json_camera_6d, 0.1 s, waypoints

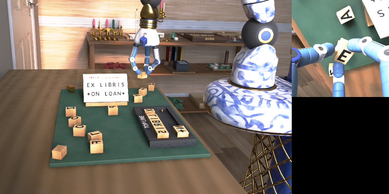R -6 -94 1108, -9 95 30, -79 -25 56, 25, tips 0 -18 143, 20 7 145, -21 9 145. Base. Camera 377, 5 -95 -32
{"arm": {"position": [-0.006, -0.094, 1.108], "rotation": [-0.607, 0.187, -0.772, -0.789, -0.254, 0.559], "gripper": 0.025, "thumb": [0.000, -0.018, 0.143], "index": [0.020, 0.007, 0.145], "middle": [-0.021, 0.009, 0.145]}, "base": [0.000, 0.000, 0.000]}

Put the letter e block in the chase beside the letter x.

{"arm": {"position": [0.003, -0.082, 1.081], "rotation": [-0.171, 0.255, -0.952, -0.982, -0.127, 0.143], "gripper": 0.011, "thumb": [0.000, -0.018, 0.143], "index": [0.010, 0.006, 0.142], "middle": [-0.012, 0.007, 0.142]}, "base": [0.000, 0.000, 0.000]}
